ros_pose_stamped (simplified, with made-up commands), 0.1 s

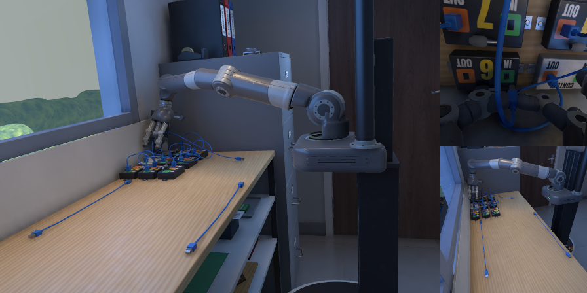R 834 -189 83, 20 16 -97, -7 99 15, 6, tips 0 -17 158, 30 94 176, 0 13 159, -30 95 176. Base. Camera -11 1330 378, 33 -92 -19, -94 -32 -9
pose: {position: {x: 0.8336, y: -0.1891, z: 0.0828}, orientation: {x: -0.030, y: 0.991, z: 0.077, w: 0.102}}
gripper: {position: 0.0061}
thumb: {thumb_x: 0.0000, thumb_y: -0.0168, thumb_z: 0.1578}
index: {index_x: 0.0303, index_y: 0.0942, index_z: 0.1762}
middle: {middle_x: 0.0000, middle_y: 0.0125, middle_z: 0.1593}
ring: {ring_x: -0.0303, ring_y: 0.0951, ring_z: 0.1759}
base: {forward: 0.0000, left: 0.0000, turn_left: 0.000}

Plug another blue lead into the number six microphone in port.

pose: {position: {x: 0.8351, y: -0.1908, z: 0.0777}, orientation: {x: -0.029, y: 0.991, z: 0.076, w: 0.105}}
gripper: {position: 0.0000}
thumb: {thumb_x: 0.0000, thumb_y: 0.0065, thumb_z: 0.1411}
index: {index_x: 0.0303, index_y: 0.0940, index_z: 0.1762}
middle: {middle_x: 0.0000, middle_y: -0.0234, middle_z: 0.1310}
ring: {ring_x: -0.0303, ring_y: 0.0950, ring_z: 0.1760}
base: {forward: 0.0001, left: 0.0000, turn_left: 0.000}
